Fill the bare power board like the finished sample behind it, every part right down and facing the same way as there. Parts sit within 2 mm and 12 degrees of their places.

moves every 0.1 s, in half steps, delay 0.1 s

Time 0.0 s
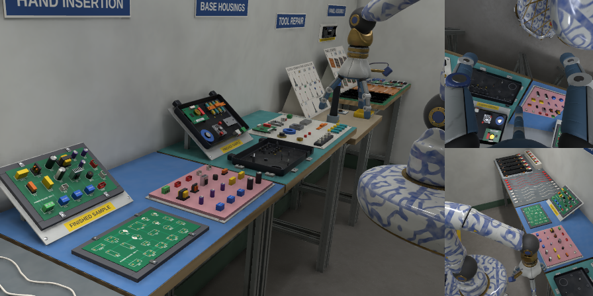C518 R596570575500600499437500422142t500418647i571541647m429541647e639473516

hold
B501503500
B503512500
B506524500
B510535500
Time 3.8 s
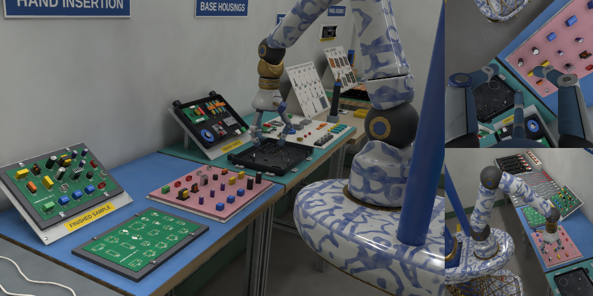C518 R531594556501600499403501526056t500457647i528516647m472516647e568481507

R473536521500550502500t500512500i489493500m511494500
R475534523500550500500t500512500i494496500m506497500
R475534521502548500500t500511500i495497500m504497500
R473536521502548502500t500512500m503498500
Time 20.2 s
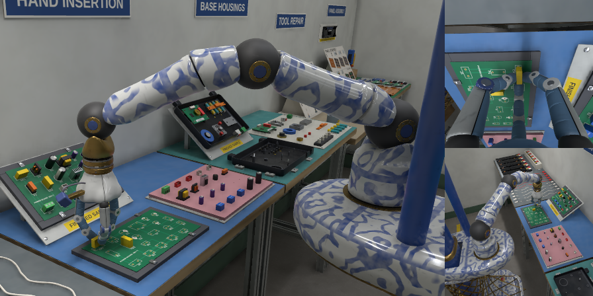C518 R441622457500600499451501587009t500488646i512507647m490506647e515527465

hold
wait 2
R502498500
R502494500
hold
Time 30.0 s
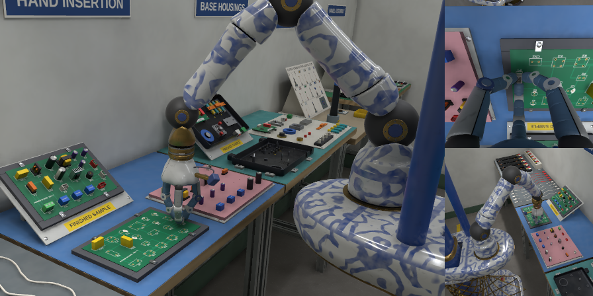C518 R479623488501600499413500450008t500488647i512507647m491505646e533499492

hold
R500502500
Rt500503498i497497498m501499499
R500502500t500501500i499499500m500499500
Rt500499500i501500500m499500500
Rt500499500i501501500m499501500
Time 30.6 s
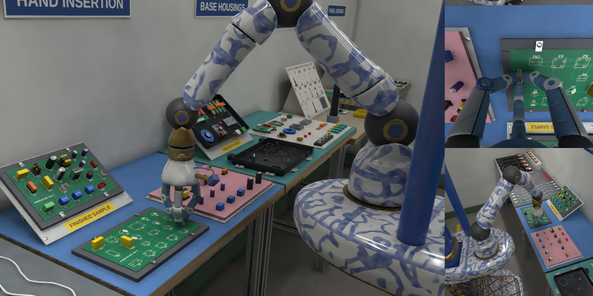C518 R479623488500600499413500450010t500487647i512507647m490505647e532499492

Rt500498500i502501500m498501500
Rt500497500i502501500m498502500
Ri502501500m498502500
Ri501500500m498502500
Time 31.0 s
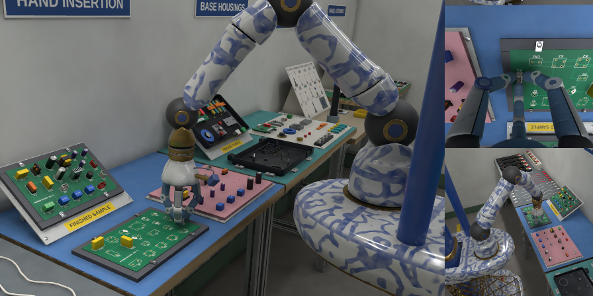C518 R479623488500600499413500450015t500484647i515509647m488507646e532499492

Rm498501500
Ri499499500
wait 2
R500488500
R500474502
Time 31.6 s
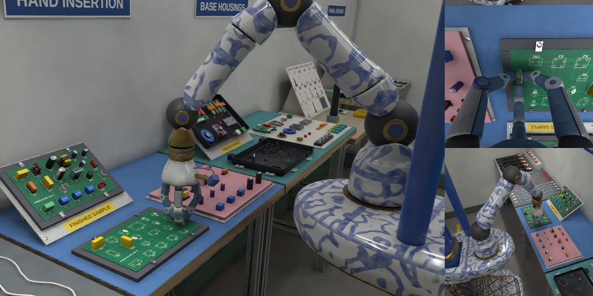C518 R479622488500600499413500450016t500484647i514508647m486508646e533498492

R503460514500506500500
R505458532500516500500t500499500i501501500m499500500
R509470562500530500500
R514490587500544500500
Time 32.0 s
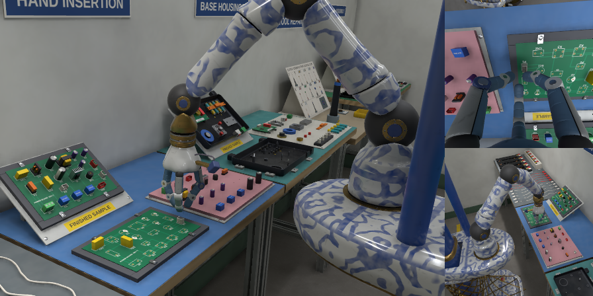C518 R480615495500600499408500460017t500483647i514508647m486508646e538494494

R519500611500556500500
R524500627500564500500
R524500635500568500500
R524500635500568500500
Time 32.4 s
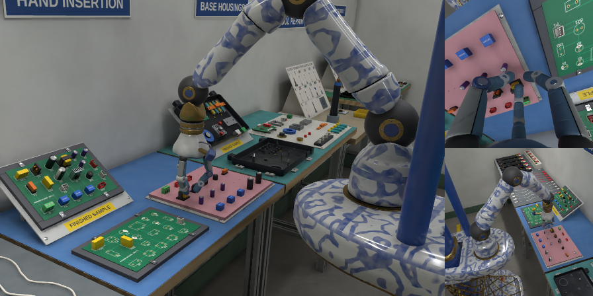C518 R484615520500600499400500504018t500483647i515509647m486508646e540495503

R524500633502566498500
R524500633502566498500
R524500635502568500500
R524500633502566500500
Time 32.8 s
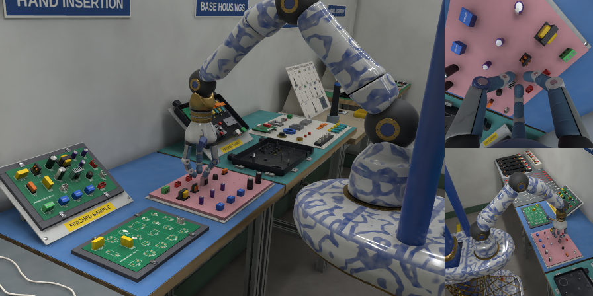C518 R488615549501600499414501551018t500483647i515509647m486508646e539500514

R522502629502564500500
R519506621502560500500
R516514595502548502500
R513520568502534502500
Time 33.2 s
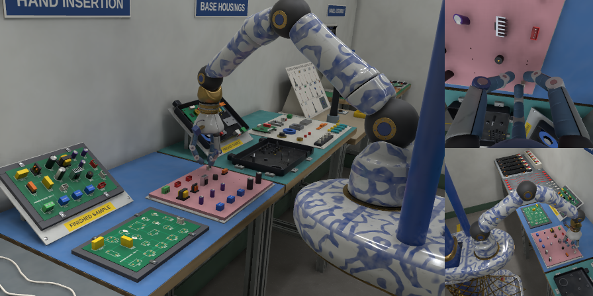C518 R492617574500600499443501582018t500483647i515509647m485508646e538509524

R506518538502518502500
R501514518500508500500
hold
hold
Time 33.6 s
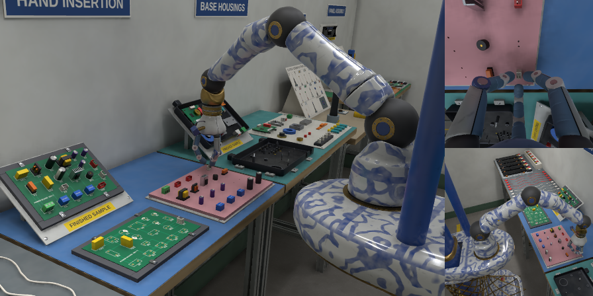C518 R493620579500600498451502587018t500483647i515509647m485508646e537513527

hold
hold
hold
R500510500
R502518500t500503500i497498500m502499500
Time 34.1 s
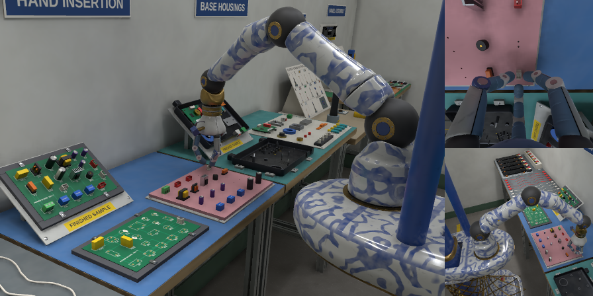C518 R493620579500600499451501587018t500483647i515509647m485508646e537513528

R500518500t500506500i495497500m504498500
R500512500m504498500
Rt500506500i494497499m504498500
Rt500500499i499499499m504498500
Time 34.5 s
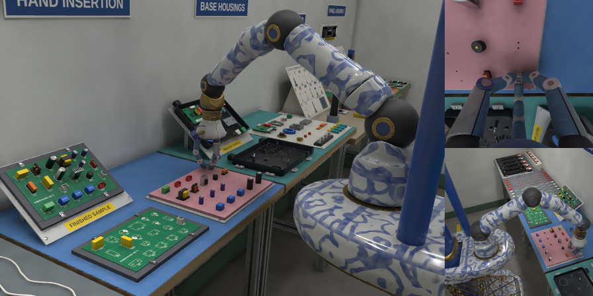C518 R493623579500600499451501587010t500488648i511508648m489506647e536514528

Rt500503498i496496498m502499499
R500502500t500505497i494495496m504498497
hold
hold
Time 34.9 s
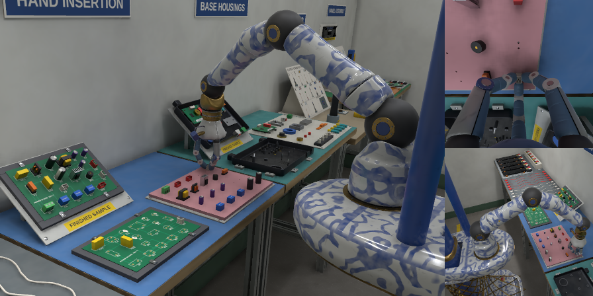C518 R493623579500600499451501587008t500488647i511507647m490506646e536514528

R500492500i495496497
R500484498
R497470486
R493460470
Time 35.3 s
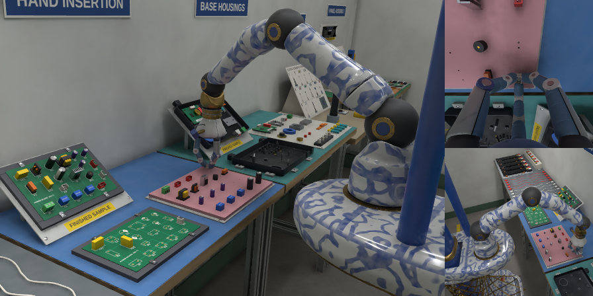C518 R493620578500600499451501587008t500488647i511507647m490506646e537512527

R485460441
R478470415
R469482391e489462430
R467494377
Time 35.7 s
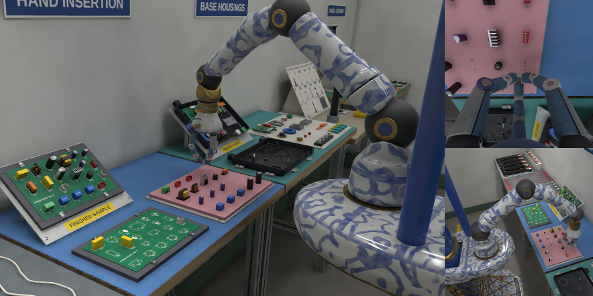C518 R489614561500600499450501587008t500488647i511507647m490506646e537504516

R464498369
R464500369
R464500369
R464498369
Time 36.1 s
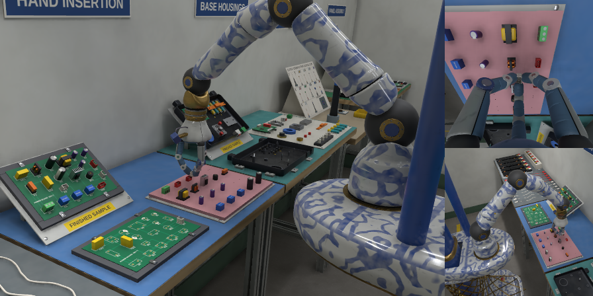C518 R481614533500600499450501587008t500488647i511507647m490506646e534499501

R466498369i495494497m502498499
R466498369
R464500369500498500500
R464500369
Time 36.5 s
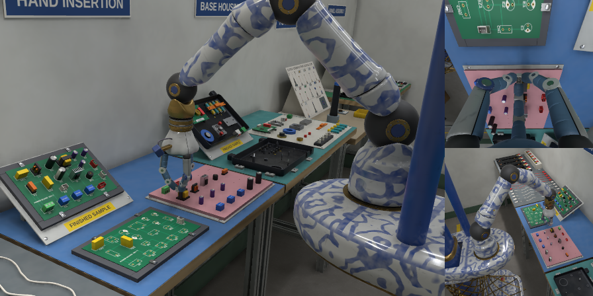C518 R475613506501600500450501587008t500488647i511507647m490505646e533497486

R464500369
R464500369
R467506373
R469514383
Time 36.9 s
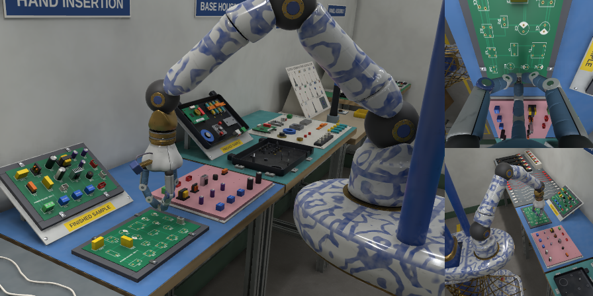C518 R468614478501600500450501586008t500488647i511507647m490505646e531500473

R476524407
R483532433
R490528462
R497520484
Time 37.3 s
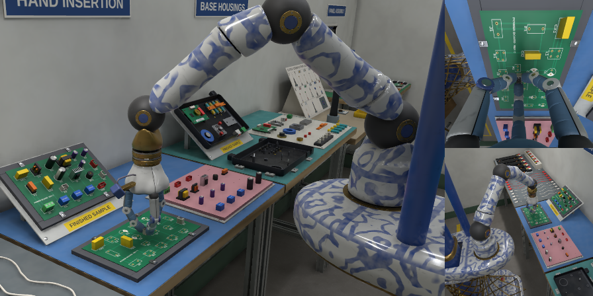C518 R464620463501600500450501586008t500488647i511507647m490505646e527506465

hold
hold
hold
hold
hold
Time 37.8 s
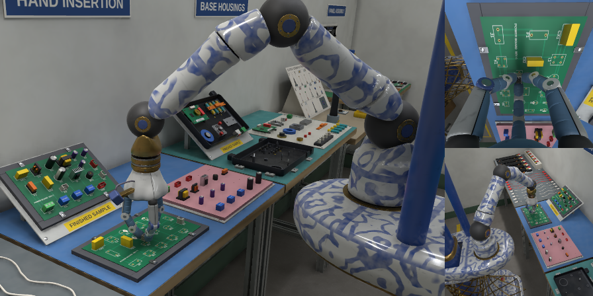C518 R464621462501600499450501586008t500488647i511507647m490505646e527507465

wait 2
R500502502500498500500
R500506502500496500500
R500508500
R500508500m503499499
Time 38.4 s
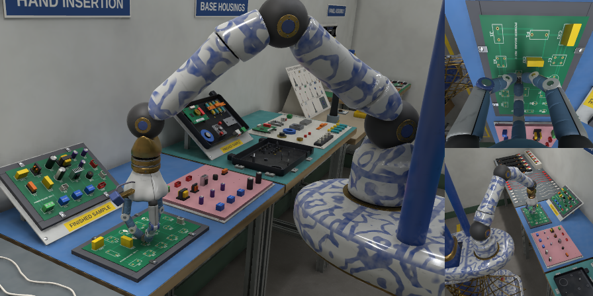C518 R464622462501600499448501586008t500488647i511507647m490505646e526507466

R500506500
hold
hold
hold
R500502500
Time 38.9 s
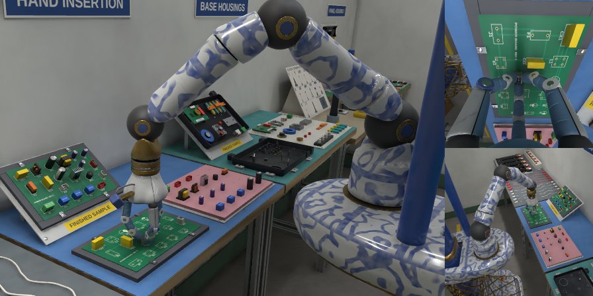C518 R464623462501600499448501586008t500488647i511507647m490506646e526508465

R500504500t500503499i496496498m502499499
Rt500501500i499499500m501500500
Rt500499500i501500500m499500500
Rt500499500i501501500m499501500
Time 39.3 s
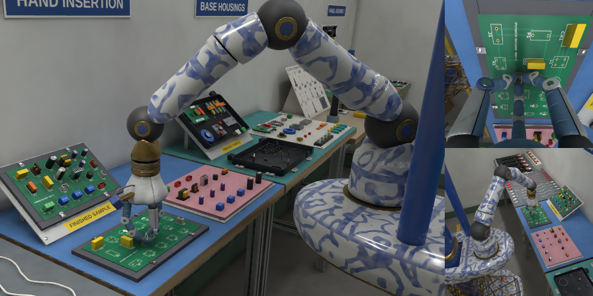C518 R464623462501600499448501586010t500487647i512508648m489506646e526508465

Rt500498500i502501500m498501500
Rt500498500i502501500m497502500
Rt500497500i502501500
Rt500498499
Ri501500499
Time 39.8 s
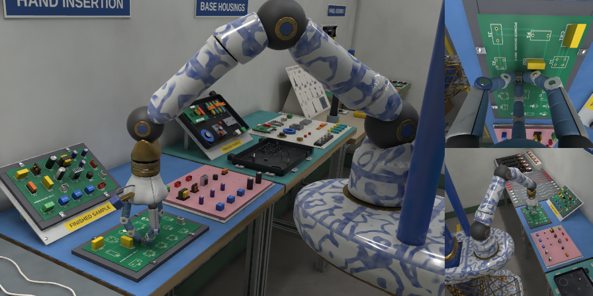C518 R464623462501600499448501586016t500484647i514509647m486508646e526508465

hold
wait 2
R500488500
R500474502
R505458514500508500500
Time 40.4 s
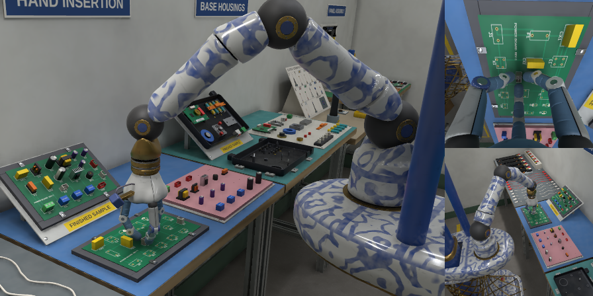C518 R464621462501600499448501586017t500483646i514509647m486508646e527507466

R509450530500518500500t500497500i503501500m497502500
R516460557500536500500t500496500i504502500m496503500
R524476585500554500500
R531490607500568500500
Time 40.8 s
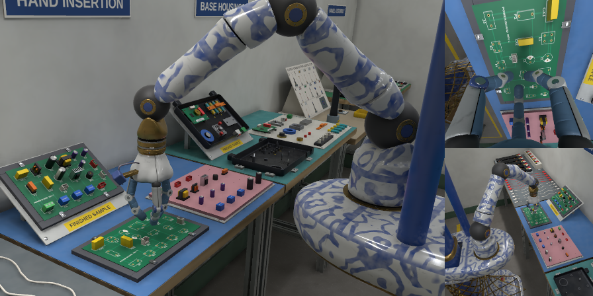C518 R467613474500600499471501596024t500480646i517510647m483510646e531500470

R537496619500576500500
R539500624500578500500
R539500626500580498500
R538500628500580498500
